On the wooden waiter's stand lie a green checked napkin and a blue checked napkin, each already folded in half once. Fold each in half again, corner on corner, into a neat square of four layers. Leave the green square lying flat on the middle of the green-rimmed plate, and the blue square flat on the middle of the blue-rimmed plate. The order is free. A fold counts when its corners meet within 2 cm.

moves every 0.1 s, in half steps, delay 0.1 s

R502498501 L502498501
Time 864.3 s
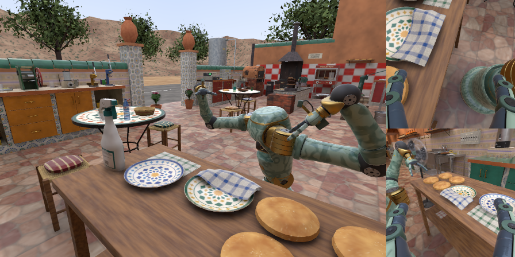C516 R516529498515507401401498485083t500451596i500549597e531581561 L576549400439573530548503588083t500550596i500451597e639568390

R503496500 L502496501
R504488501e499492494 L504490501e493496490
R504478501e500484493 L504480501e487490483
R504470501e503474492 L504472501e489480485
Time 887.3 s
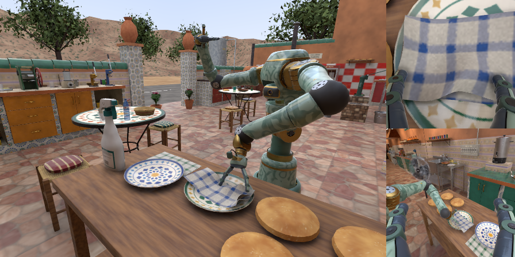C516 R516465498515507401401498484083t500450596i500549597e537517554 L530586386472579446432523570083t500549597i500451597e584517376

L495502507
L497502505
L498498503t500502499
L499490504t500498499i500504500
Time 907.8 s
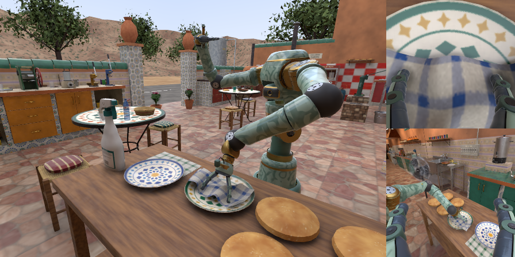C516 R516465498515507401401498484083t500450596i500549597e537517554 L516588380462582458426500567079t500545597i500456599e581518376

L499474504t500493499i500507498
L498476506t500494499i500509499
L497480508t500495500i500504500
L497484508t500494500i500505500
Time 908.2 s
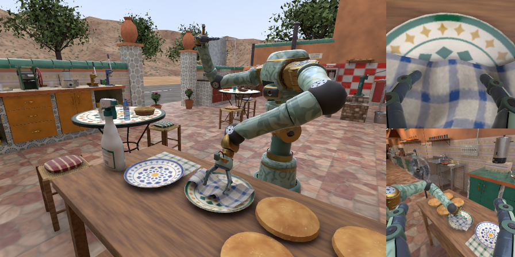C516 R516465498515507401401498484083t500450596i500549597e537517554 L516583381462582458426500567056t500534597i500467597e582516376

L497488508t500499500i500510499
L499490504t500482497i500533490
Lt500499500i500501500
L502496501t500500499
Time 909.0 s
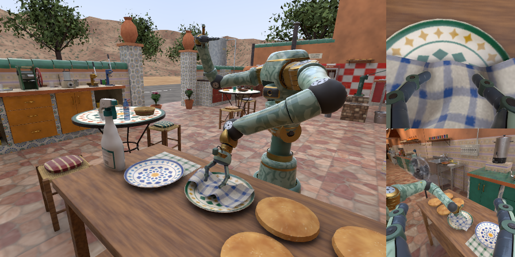C516 R516465498515507401401498484083t500450596i500549597e537517554 L515580382462582458426500567042t500527596i500474597e582516376

Li500499500
hold
L503500500t500497500i500505500
L502506494t500484497i500523494
L503512492t500495499i500507499
L503516495t500500501i500498500
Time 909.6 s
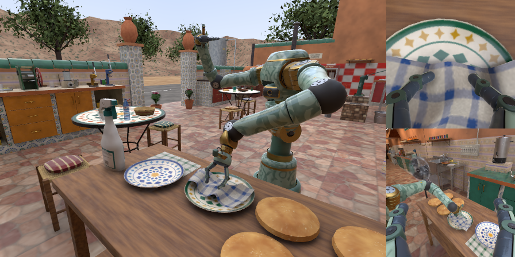C516 R516465498515507401401498484083t500450596i500549597e537517554 L515581381462582458426500567024t500519595i500484595e582516376

L503516500t500506501
L502514501t500503501
L502514501i500497501
L502514501
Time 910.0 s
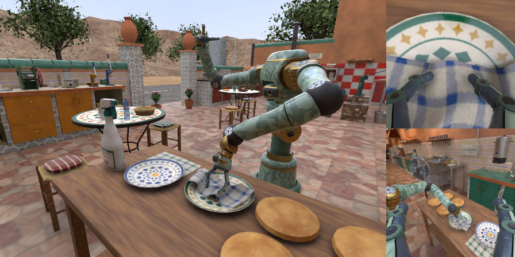C516 R516465498515507401401498484083t500450596i500549597e537517554 L515585380462582458426500567034t500523596i500478596e581517376

L502512501
L502510501
L502508501
L503508500
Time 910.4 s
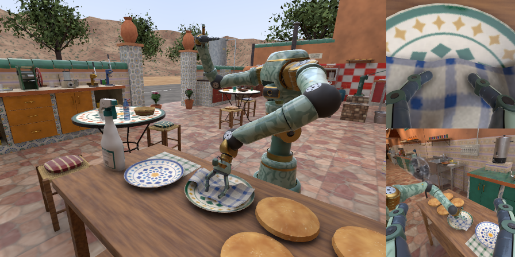C516 R516465498515507401401498484083t500450596i500549597e537517554 L515588380462582458426500567035t500523596i500477597e581518377

L503506502
L503504502
hold
hold
Lt500495500i500505500
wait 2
Lt500495500i500505500
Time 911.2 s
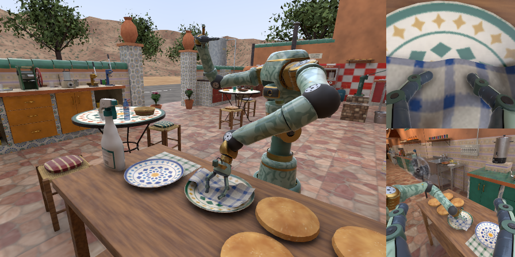C516 R516465498515507401401498484083t500450596i500549597e537517554 L515588381461582457426500567033t500521597i500478597e580519377

Lt500495500
Lt500494500i500501500
hold
Lt500494499i500499500
Lt500493499
L504506498501500498500
Lt500494500
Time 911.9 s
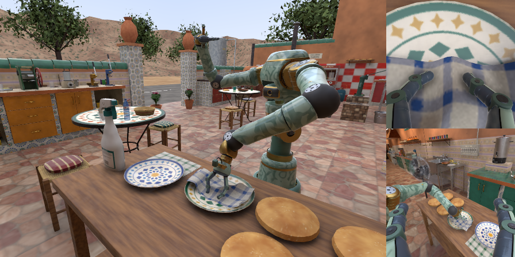C516 R516465498515507401401498484083t500450596i500549597e537517554 L515588381461582458426499567028t500517597i500478597e580519377

L504504498498500499500t500494500
hold
L504504498501500498500t500497499i500503500
L506500499t500493497i500510498
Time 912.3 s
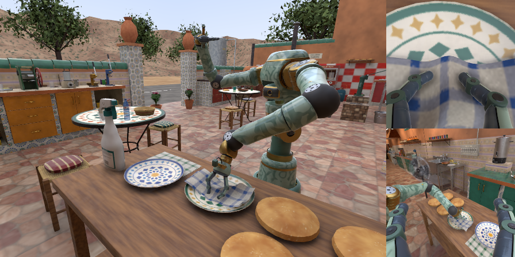C516 R516465498515507401401498484083t500450596i500549597e537517554 L515588381461582458426499567025t500513597i500477597e580519377

L506494499498500499500t500491496i500513497
L503492500t500497498i500509498
L502492501t500508501i500499500
L502494501t500519502i500488502
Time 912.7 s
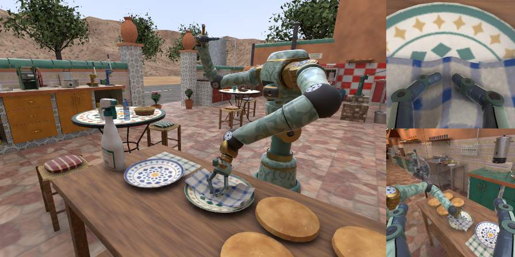C516 R516465498515507401401498484083t500450596i500549597e537517554 L515588380461582458426500567007t500506594i500488595e581519377

Lt500517502i500487502
hold
hold
hold
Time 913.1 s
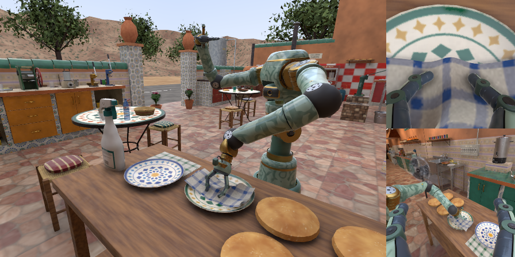C516 R516465498515507401401498484083t500450596i500549597e537517554 L515587380462582458426500567036t500524596i500477597e581518377

hold
hold
L505498503t500505500i500495500
L504498505
L504500505
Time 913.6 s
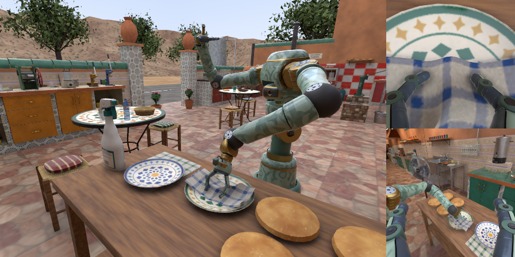C516 R516465498515507401401498484083t500450596i500549597e537517554 L515587381462582457426500567043t500527596i500473597e581518377

L502502504t500502500
L502506501
L502508501i500499500e490498503
L502506501
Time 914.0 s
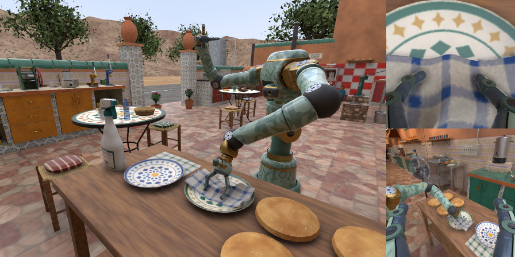C516 R516465498515507401401498484083t500450596i500549597e537517554 L515588381462582458426500567049t500530596i500470597e581519377

Lt500495500i500505500
L503504500
L503504500503500500500
Lt500495500
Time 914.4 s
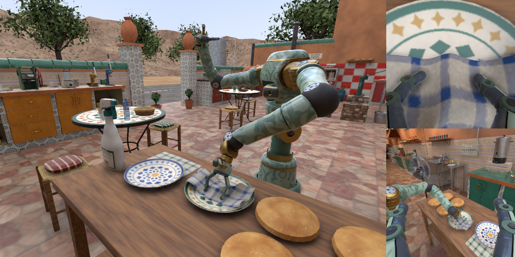C516 R516465498515507401401498484083t500450596i500549597e537517554 L515589381461582457426500567047t500528596i500471596e580518377

L502504501500500500500t500495500i500505501
hold
Lt500495500i500501501
L503504500t500495500
Lt500495500
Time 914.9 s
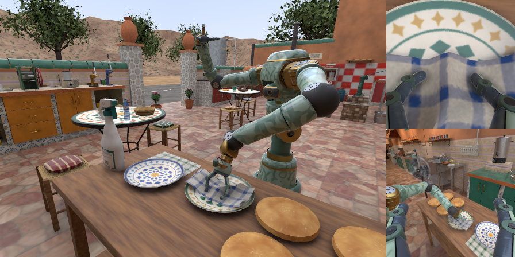C516 R516465498515507401401498484083t500450596i500549597e537517554 L515588381461582458426500567043t500524597i500470597e580518377

Lt500495500i500501500
Lt500495500
Lt500495500
Lt500495500i500501500
Lt500494499
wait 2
Lt500498500i500504501
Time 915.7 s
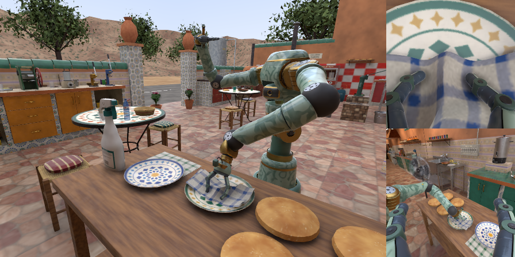C516 R516465498515507401401498484083t500450596i500549597e537517554 L515589381461582458426499567039t500520596i500470596e580518377

L503498500t500494499i500511500
L503494500t500490497i500517498
L503492500
L502492501t500497499i500505499
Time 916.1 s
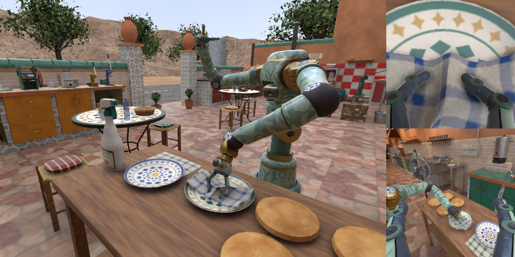C516 R516465498515507401401498484083t500450596i500549597e537517554 L515588381462582458426500567025t500514595i500478596e580518377

L502494501t500504502i500498501
Lt500512503i500492502
Lt500515502i500490501
Lt500512501i500492501
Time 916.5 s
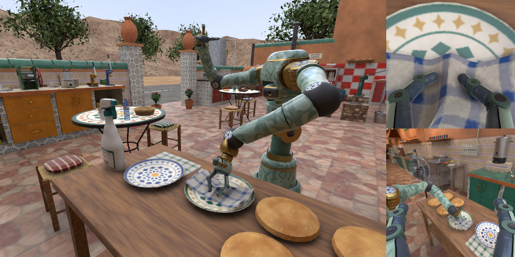C516 R516465498515507401401498484083t500450596i500549597e537517554 L515587381461582458426500567022t500514596i500482596e580518377

hold
hold
L501500496i500500499
L501500491t500495500i500505500
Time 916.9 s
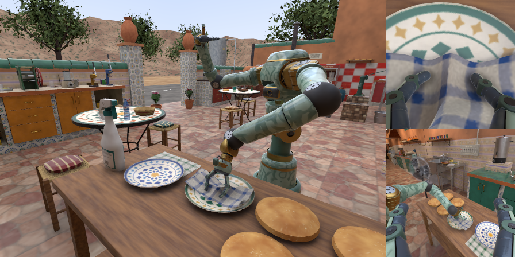C516 R516465498515507401401498484083t500450596i500549597e537517554 L515587381461582458426500567041t500526597i500474597e580518377

L502498494
L501498498t500495500
Lt500495500i500505500
Lt500494500i500505500
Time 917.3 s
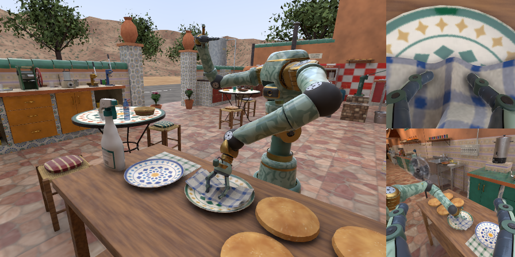C516 R516465498515507401401498484083t500450596i500549597e537517554 L515588379462582458426500567032t500522597i500478597e581518377

Lt500494500i500505500
Lt500494500i500505500
Lt500494500i500505500
Lt500494500i500505500
